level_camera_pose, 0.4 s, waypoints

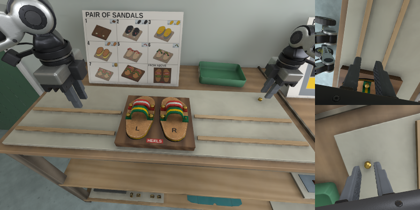R 424 371 426, -1 100 0, -7 0 -100, 24. L -215 279 292, 0 100 0, 5 0 100, 24. Base. Head 3 46. Camera 426, 0 72 70, 100 0 0
R606593357499600500493500400024 L446570323500600500505500600024 B500500500 E500500

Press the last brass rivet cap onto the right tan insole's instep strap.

R606597356500600500493500400024 E499500
